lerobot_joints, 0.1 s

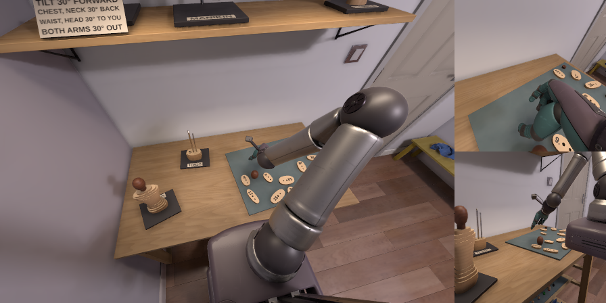R joints 52 44 38 128 29 -36 -2, 503 -110 112, 36 29 -89, 62 -79 -1, 32, tips 15 14 124, 15 79 126, 6 44 74, -10 40 66, -22 39 60. Torso joints 686. Base. Camera 15 137 805, 61 -13 -78, -21 -98 0
{"j1.pos": 51.8, "j2.pos": 43.6, "j3.pos": 38.3, "j4.pos": 128.4, "j5.pos": 28.7, "j6.pos": -35.8, "j7.pos": -2.2, "grip.pos": 34, "thumb_x.pos": 15.0, "thumb_y.pos": 14.1, "thumb_z.pos": 124.4, "index_x.pos": 15.0, "index_y.pos": 79.0, "index_z.pos": 125.6, "middle_x.pos": 6.3, "middle_y.pos": 43.6, "middle_z.pos": 74.0, "ring_x.pos": -9.9, "ring_y.pos": 40.3, "ring_z.pos": 66.2, "little_x.pos": -21.6, "little_y.pos": 39.2, "little_z.pos": 59.7, "t1.pos": 686.2, "forward.pos": 0.0, "left.pos": 0.0, "turn_left.pos": 0.0}

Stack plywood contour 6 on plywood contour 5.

{"j1.pos": 57.2, "j2.pos": 42.7, "j3.pos": 36.4, "j4.pos": 129.5, "j5.pos": 31.8, "j6.pos": -38.6, "j7.pos": 0.2, "grip.pos": 35, "thumb_x.pos": 15.0, "thumb_y.pos": 12.6, "thumb_z.pos": 124.6, "index_x.pos": 15.0, "index_y.pos": 80.0, "index_z.pos": 125.7, "middle_x.pos": 6.3, "middle_y.pos": 43.5, "middle_z.pos": 73.7, "ring_x.pos": -10.0, "ring_y.pos": 40.3, "ring_z.pos": 66.5, "little_x.pos": -21.5, "little_y.pos": 39.3, "little_z.pos": 60.0, "t1.pos": 685.8, "forward.pos": -0.1, "left.pos": -0.1, "turn_left.pos": 0.0}
